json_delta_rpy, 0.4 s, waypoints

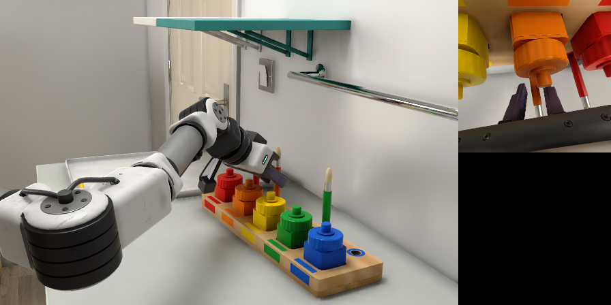R 843 35 90, 74 29 -61, -37 93 -1, 27. Base. Camera 414 -840 402, 35 90 -26, 93 -36 1

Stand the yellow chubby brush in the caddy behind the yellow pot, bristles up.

{"arm": {"position": {"x": -37.7, "y": 13.4, "z": 32.0}, "rotation": {"roll": 6.9, "pitch": 6.3, "yaw": -4.1}}}
